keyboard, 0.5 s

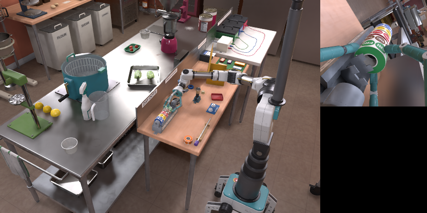R 72 1229 1510, -45 29 -84, -83 -47 28, 55, tips 0 -36 199, 24 14 199, -33 19 199. Base. Camera 1318, 1 63 78, 100 -1 0

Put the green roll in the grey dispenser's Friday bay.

> z12 thumb 0 -10 1 index 11 6 1 middle -11 6 1
